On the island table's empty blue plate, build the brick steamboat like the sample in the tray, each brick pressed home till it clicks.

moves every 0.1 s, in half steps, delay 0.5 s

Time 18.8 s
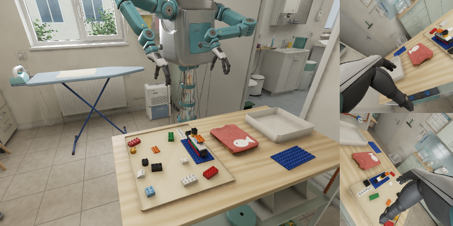C528 R488573473500600500558500419096t515488623i521606624m504606625e435470519 L575577529500600500442500581096t515512623i521394624m504394625e628518576

hold
B501499497
B502497491
B504493482
B507489472
B509486463
B511483455
B513480447
B514477440
B515474435
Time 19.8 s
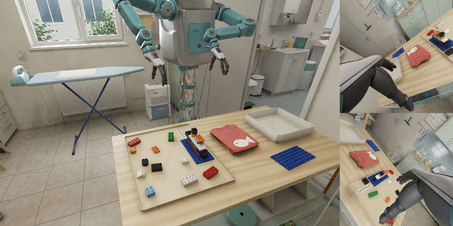C528 R482573473500600500555500417096t515488623i521606624m504606625e432470521 L571577525500600500445500583096t515512623i521394624m504394625e626518572

B516472430
B516471426
B517470423
B518470421
B518469420
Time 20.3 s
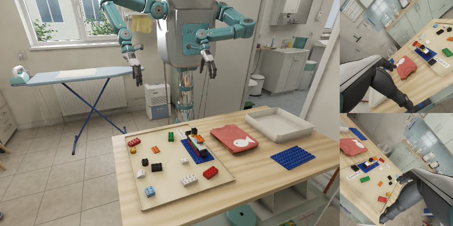C528 R451573474500600500538500407096t515488623i521606624m504606625e413470530 L549577508500600500462500593096t515512623i521394624m504394625e613518545

B517469421
B517470422
B517471425
B516472429
B515474433
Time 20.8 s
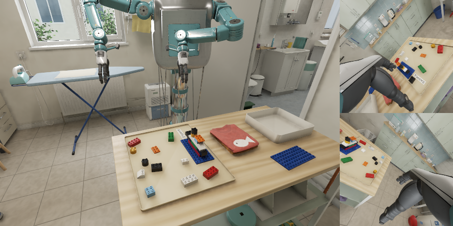C528 R408573488500600500509500400096t515488623i521606624m504606625e388470552 L511577492500600500491500600096t515512623i521394624m504394625e584518509

B514477438
B513479445
B511482453
B509485461
B508488469
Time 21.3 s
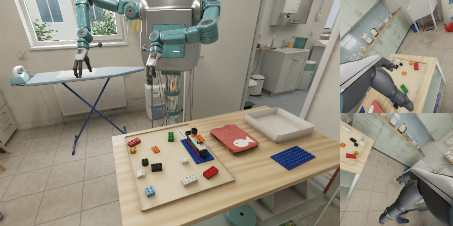C528 R370573513500600500481500402096t515488623i521606624m504606625e369470581 L470577488500600500519500598096t515512623i521394624m504394625e545518483

B506492477
B503495487
hold
hold
hold
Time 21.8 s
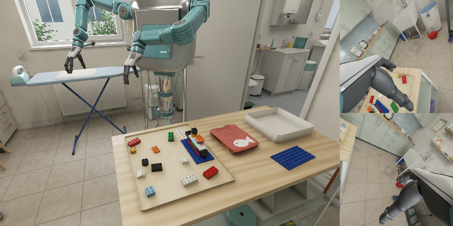C528 R350573535500600500463500407096t515488623i521606624m504606625e362470603 L444577491500600500537500593096t515512623i521394624m504394625e514518472

hold
hold
hold
hold
L504486483500508500500
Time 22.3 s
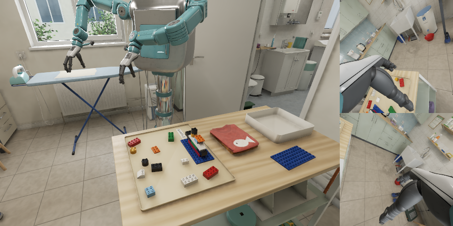C528 R347573539500600500460500409096t515488623i521606624m504606625e361470608 L440577492500600500540500591096t515512623i521394624m504394625e507518471

L507470465500520500500
L508462454500536500500
L510464455500548500500
L510462455500554500500e570448468
L508462457500556500500e569446474
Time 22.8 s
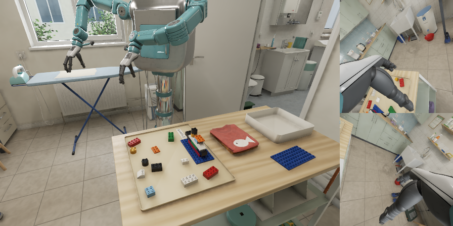C528 R347573539500600500460500409096t515488623i521606624m504606625e361470608 L440577492500600500541500591096t515512623i521394624m504394625e507518471

L507462455500556500500e567450481
L510464455500556500500e564452486
L510462455502556499500
L508462457502556499500
L507462455501554502500
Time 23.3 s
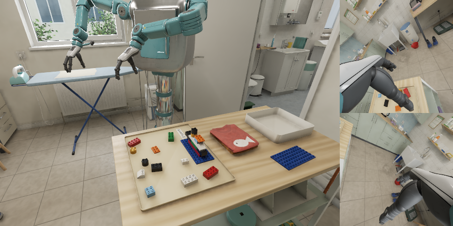C528 R347573539500600500460500409096t515488623i521606624m504606625e361470608 L442567481500600500572500569096t515512623i521394624m504394625e521507462

L508464454500554500500
L508464454500556500500
L507462455500556500500
L508462457500556500500
L509464458500558500500
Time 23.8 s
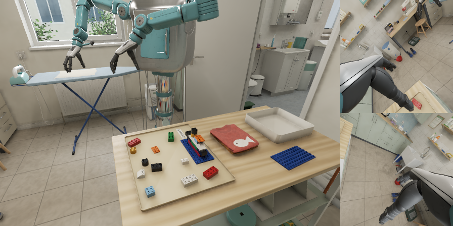C528 R347573539500600500460500409096t515488623i521606624m504606625e361470608 L444557469501600500597499525096t515512623i521394624m504394625e536494459

L508464460500558500500
L507462458500558500500
L507462455500556500500
L508464457500552500500
L508466460500538500500
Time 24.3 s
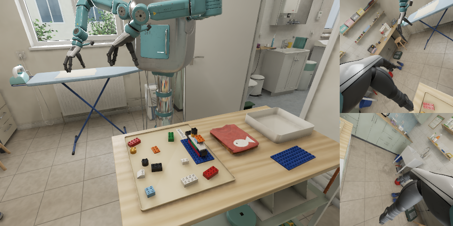C528 R347573539500600500460500409096t515488623i521606624m504606625e361470608 L447547457501600500597499476096t515512623i521394624m504394625e540491459

L506472466499520498500
L505484481497508500500
L504494492
hold
hold
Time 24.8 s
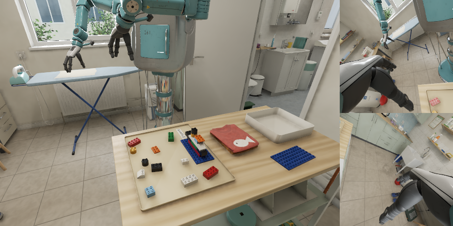C528 R347573539500600500460500409096t515488623i521606624m504606625e361470608 L449537446500600501574501433096t515512623i521394624m504394625e528493460

hold
R500502500 L498502501
R500508500e500510503 L500508500e497510500
R500516500e501520504 L500516500e497528500
R500522500e501528504 L499524498e496542498
R500530500e501534504 L500532500502500499500e496550498
R500538500e501540504 L500538500e497556497
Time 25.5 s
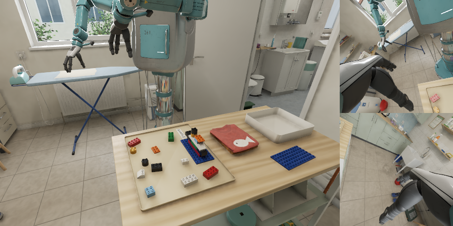C528 R347573539500600500460500409096t515488623i521606624m504606625e361470608 L449534442500600500570500429096t515512623i521394624m504394625e522491461

R500546500e500548503 L500546500e499564496
R499550498e500554503 L500552500e499568496
R500556500e497560503 L500556500e499570496
R500554500e497556503 L500554500e500566497
R500544500e498544501 L498544501e499554496
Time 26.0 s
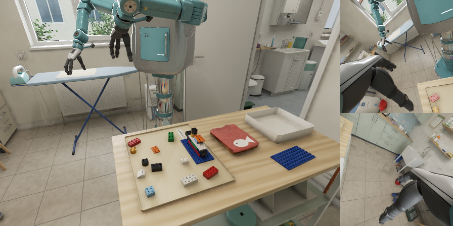C528 R347578539500600500460500408096t515488623i521606624m504606625e361476609 L449539442500600500570500429096t515512623i521394624m504394625e522499461

R500538500e500540500 L500540500e501548494
R500538500e500538500 L502538499e501548494
R500538500e500538500 L500538500e501548494
R500536500e500536500 L499536498e501548494
R500542500e500540500 L500542500e501552494
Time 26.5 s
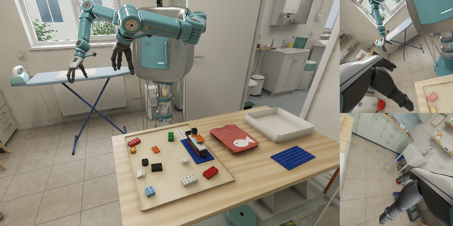C528 R347591539500600500460500409096t515488623i521606624m504606625e360490610 L449552442500600500570500429096t515512623i521394624m504394625e522517460

R500542500e499542498 L500542500e501552494
R500538500e502536499 L500538500e502548493
R500540500e502538499 L500540500e501550492
R500544500502500499500e499544498 L500546500e501556492
R500544500e499544498 L500544500e501554492
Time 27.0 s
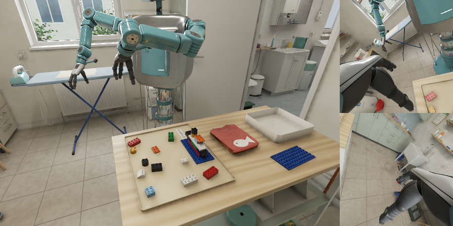C528 R347602539500600500460500409096t515488623i521606624m504606625e361501610 L449563442500600500570500429096t515512623i521394624m504394625e522530458

R500542500e500540497 L500540500e501552492
R500542500e500542497 L500544500e501554492
R502542499e502542499 L500544500e501554492
R502544499e500544500 L499544498e501554492
R500542500e500540497 L500542500e499554490
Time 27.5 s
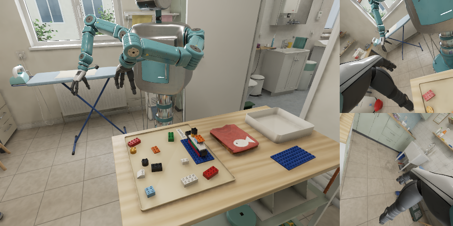C528 R347613539500600500460500409096t515488623i521606624m504606625e360512609 L449575442500600500570500429096t515512623i521394624m504394625e522544456

R498542501e500540497 L500542500e499556490
R498542501e502540499 L500544500e499556490
R500544500e502542499 L500544500e499556490
R500546500e500544497 L500544500e499556490
R500544500e500542497 L500542500e499554490
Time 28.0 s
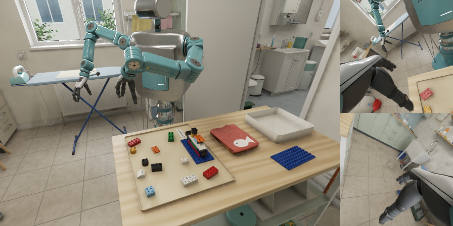C528 R347625539501600501460501408096t515488623i521606624m504606625e360523609 L449586442500600500570500429096t515512623i521394624m504394625e522558454

R500542500e502540499 L500542500e499554490
R500540500e502540499 L500540500e499554490
R500540500e502540499 L500542500e499554490
R500540500e502538499 L500540500e499552490
R500538500e503538500 L500538500e499552490
